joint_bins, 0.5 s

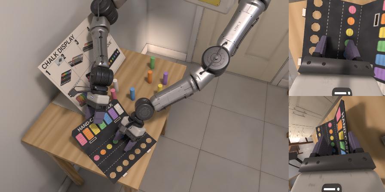R joints 67 18 -86 57 41 -34 -97, 758 -97 100, 71 23 -66, -16 -87 -47, 60. L joints 61 2 -86 36 -146 32 49, 753 41 24, 70 -13 -70, -19 -98 -1, 55. Torso joints 350. Base. Camera 1026 329 867, -50 -33 -80, -55 83 0

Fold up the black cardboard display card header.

128 129 129 130 128 128 129 21 128 128 128 128 128 128 128 149 128 128 128 128
